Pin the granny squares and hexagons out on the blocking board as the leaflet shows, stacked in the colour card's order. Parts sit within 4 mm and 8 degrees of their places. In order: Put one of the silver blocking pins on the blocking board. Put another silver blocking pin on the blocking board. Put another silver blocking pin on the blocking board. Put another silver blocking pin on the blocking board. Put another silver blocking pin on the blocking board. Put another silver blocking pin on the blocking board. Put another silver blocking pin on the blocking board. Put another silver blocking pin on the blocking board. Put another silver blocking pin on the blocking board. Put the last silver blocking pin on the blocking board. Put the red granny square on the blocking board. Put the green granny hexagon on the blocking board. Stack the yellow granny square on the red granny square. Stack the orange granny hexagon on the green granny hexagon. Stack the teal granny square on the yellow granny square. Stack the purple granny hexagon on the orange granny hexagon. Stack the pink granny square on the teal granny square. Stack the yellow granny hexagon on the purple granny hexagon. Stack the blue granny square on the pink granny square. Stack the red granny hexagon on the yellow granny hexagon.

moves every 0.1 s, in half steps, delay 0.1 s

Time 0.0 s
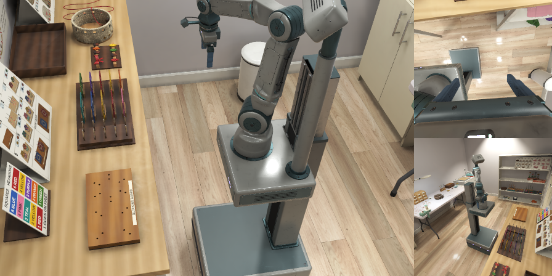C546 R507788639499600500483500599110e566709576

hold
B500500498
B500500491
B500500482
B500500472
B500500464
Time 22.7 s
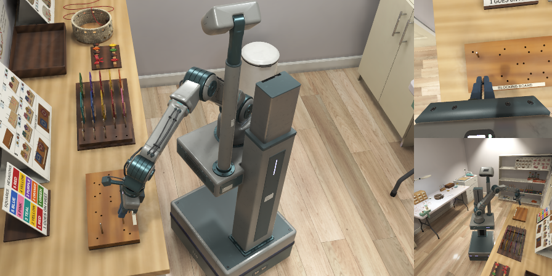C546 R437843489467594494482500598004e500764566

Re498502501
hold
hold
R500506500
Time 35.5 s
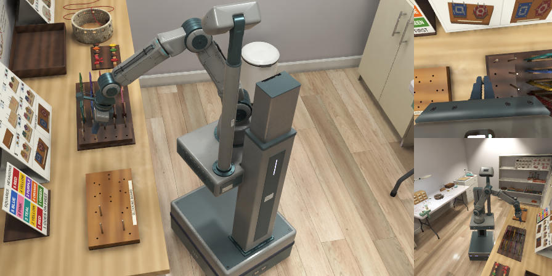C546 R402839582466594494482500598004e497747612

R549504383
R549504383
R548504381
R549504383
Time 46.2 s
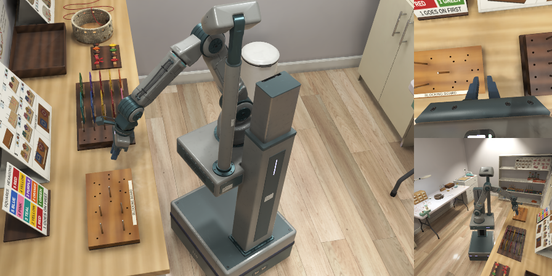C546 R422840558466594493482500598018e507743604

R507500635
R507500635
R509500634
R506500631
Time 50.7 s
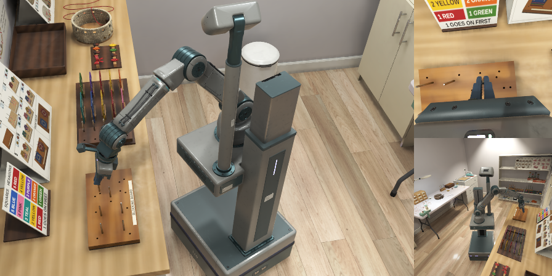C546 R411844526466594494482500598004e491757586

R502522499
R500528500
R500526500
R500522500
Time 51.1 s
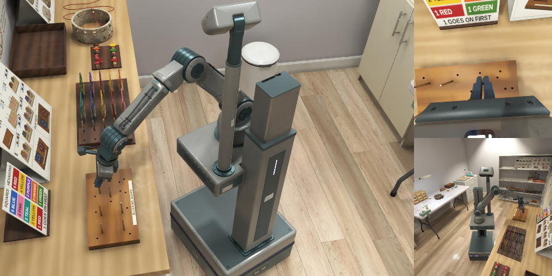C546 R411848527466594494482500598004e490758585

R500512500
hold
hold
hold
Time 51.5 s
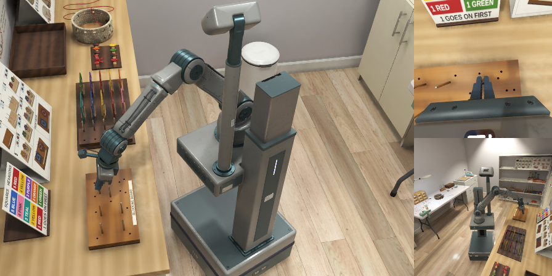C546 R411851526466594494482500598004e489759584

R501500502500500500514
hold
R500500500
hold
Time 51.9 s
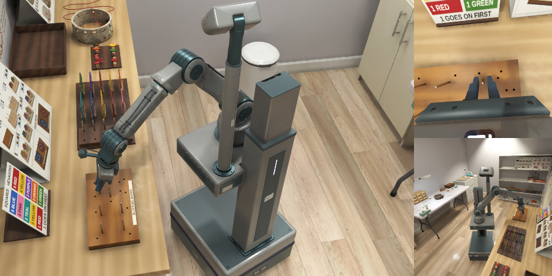C546 R411851527466594494482500598018e489759584

R500496500
R500474500
R500452507
R503446540
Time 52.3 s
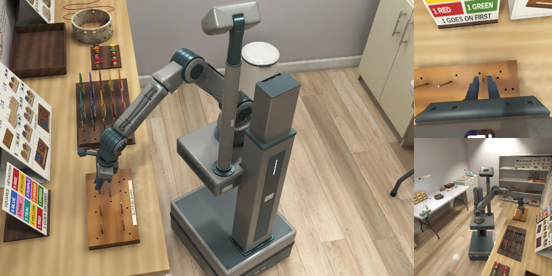C546 R411848527466594494482500598018e490758584

R504456582
R505474612
R506492624
R507500628
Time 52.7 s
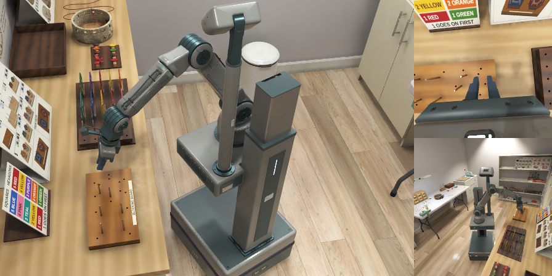C546 R411840545466594493482500598018e496751595

R506500631
R506500631
R508500630
R507500628
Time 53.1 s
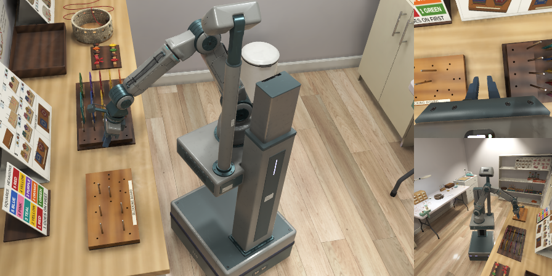C546 R413840574466594493482500598018e503745608

R507500628
R505500626
R505502616
R504512585
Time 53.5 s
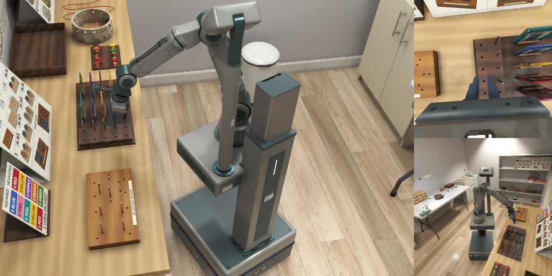C546 R414840601466594494482500598018e509742617

R503520550
R501516522
R500506507
hold
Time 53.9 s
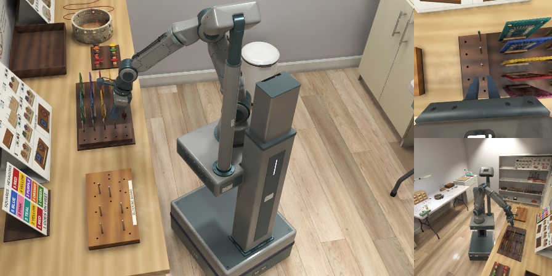C546 R414843611466594494482500598018e509742621

hold
R502510499
R502522499
R500532500
R500534500
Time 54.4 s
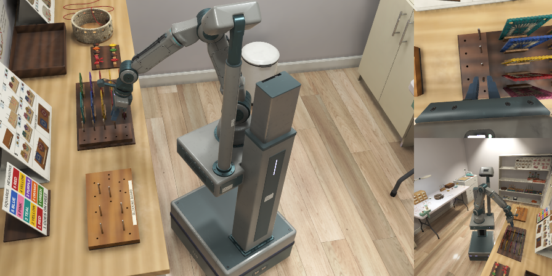C546 R414846611466594494482500598018e508742621

R500524500
R500510500500500500482
hold
hold
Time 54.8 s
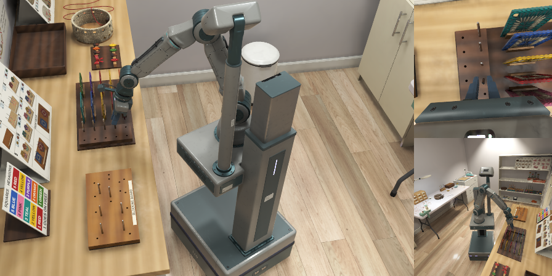C546 R414851611466594494482500598007e505743621

hold
R501496502
R501476502
R501454494
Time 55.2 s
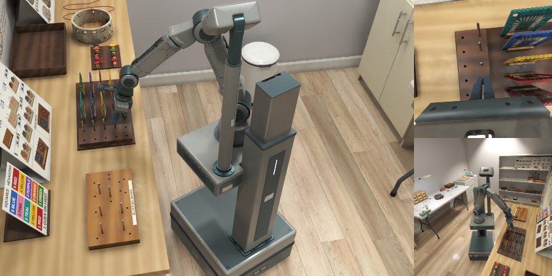C546 R414850611466594494482500598004e505743621

R507444462
R513448428
R517470400
R521494381
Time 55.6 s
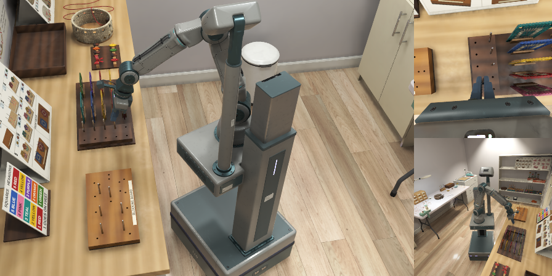C546 R416839600466594494482500598004e511741619

R520504374
R522504373
R523504375
R523504375e484510452
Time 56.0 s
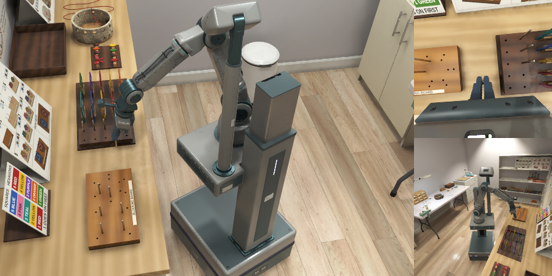C546 R421840573466594494482500598004e510742612

R520504374
R520504374
R521504379
R521504386
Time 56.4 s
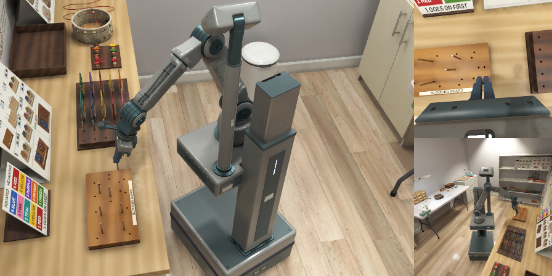C546 R426841546467594494482500598004e506745601

R516514418
R509522453
R503516480
hold
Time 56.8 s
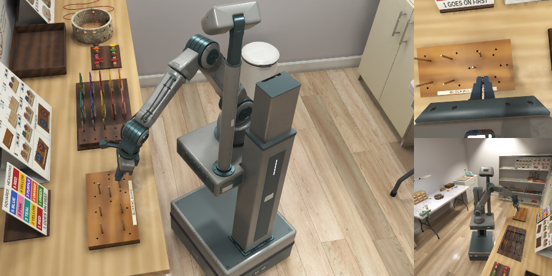C546 R429844530467594494482500598004e502749592

hold
hold
hold
R500506500
R498512501
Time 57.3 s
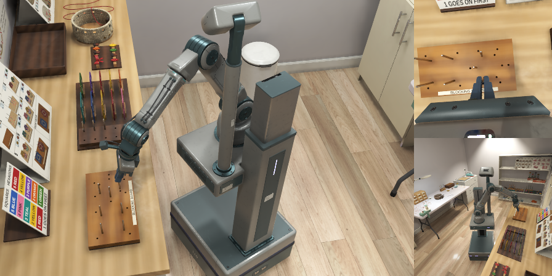C546 R429844530467594494482500598004e501749591

R498522501
R501528502
R503528500
R500522500
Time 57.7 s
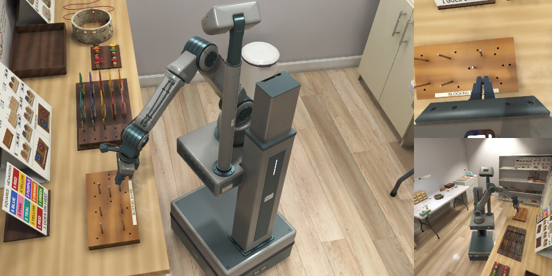C546 R428848530467594494482500598005e500750590

R500510500
hold
R500500500
hold
R500500500500500500514
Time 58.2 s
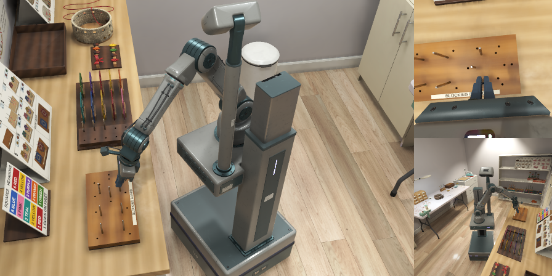C546 R428851530467594494482500598004e499751589

hold
hold
hold
R501496502
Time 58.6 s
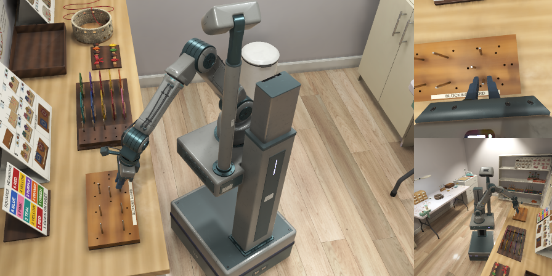C546 R428851530467594494482500598018e499751589

R500476500
R498452507
R489446538
R478456574
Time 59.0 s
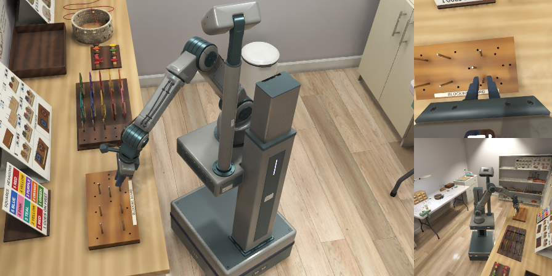C546 R428846530466594494482500598018e501749591

R469476604
R465492617
R465498622
R462500622
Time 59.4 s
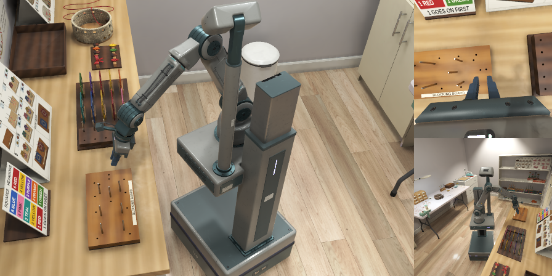C546 R422840551466594493482500598018e504745602

R462500622
R465500622
R465500622
R463500621
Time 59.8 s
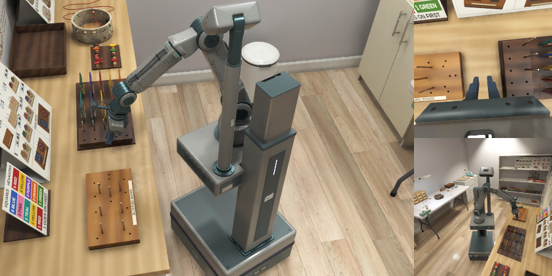C546 R414840577466594494482500598018e505743612

R464500618
R466502611
R476512581
R486520548
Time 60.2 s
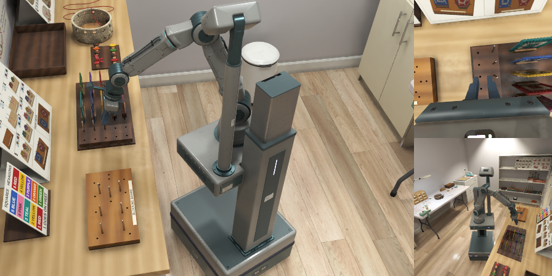C546 R406840603466594494482500598018e502744620

R495514519
hold
hold
R500500500
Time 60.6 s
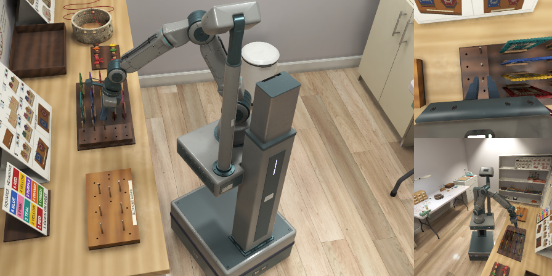C546 R404843609466594494482500598018e500745622

hold
R500506500
R502518499
R502528499
R500534500
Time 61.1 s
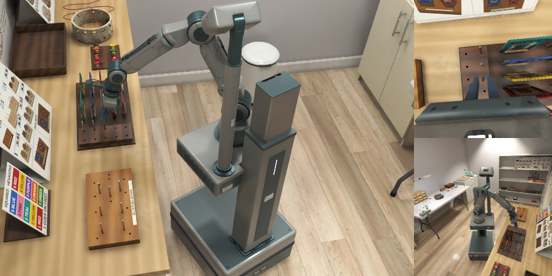C546 R404845609466594494482500598018e499746622

R500530500
R500516500
R502506499500500500482
hold
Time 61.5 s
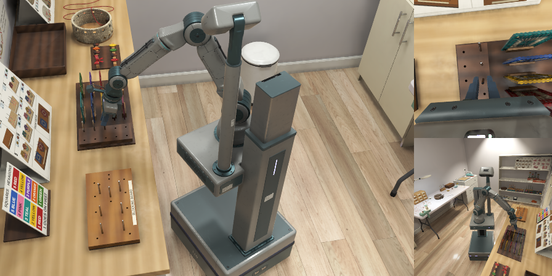C546 R404851609466594494482500598018e497747622

hold
R500500500
R500486500
R500460500
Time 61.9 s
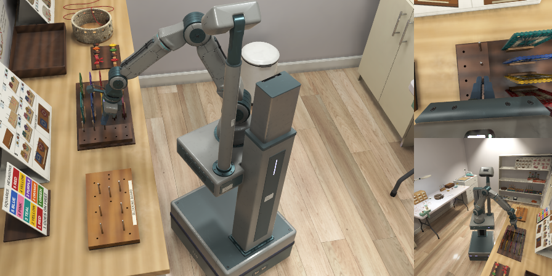C546 R404851609466594494482500598004e496747622

R501444479
R504444439
R506464402
R507484380
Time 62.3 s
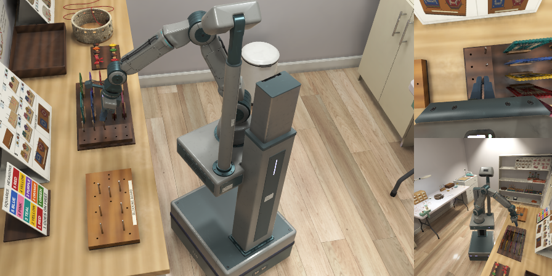C546 R405841603466594494482500598004e501745620

R508500371
R507506367
R507506367e481514442
R508504368
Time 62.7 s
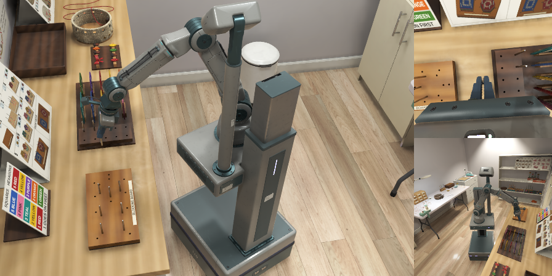C546 R406840576467594494482500598004e499746610

R508504368
R508504371
R507510394
R505520431
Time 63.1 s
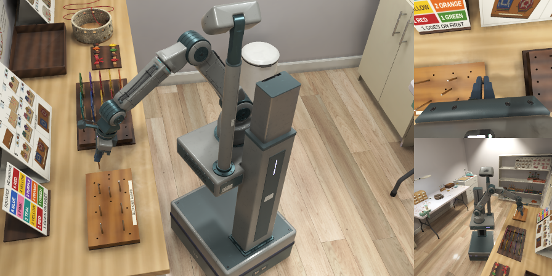C546 R408841547467594494482500598004e494751597

R502520466
R500510487
hold
hold
